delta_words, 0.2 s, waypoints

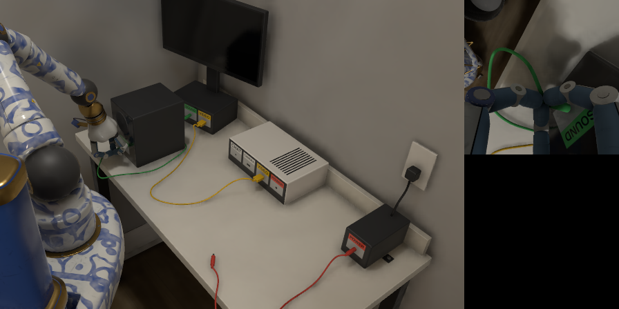R -321 965 1240, 20 96 18, 74 -27 62, 2, tips 0 -8 131, 10 5 133, -8 4 132. Base. Camera 1000, 3 61 79, 100 -4 0

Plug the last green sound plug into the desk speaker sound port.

R left 13 near 11 tipaway 0 close 2t500499501i497498499m502499500
